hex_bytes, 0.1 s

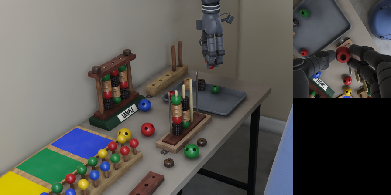R 187 608 1436, -1 100 0, 25 0 -97, 23, tips 0 -24 176, 15 23 178, -15 21 178. Base. Camera 840, -3 46 89, 100 7 0

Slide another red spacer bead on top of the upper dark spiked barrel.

74C8697A9802802733F1C800800800800800800800800800800800800
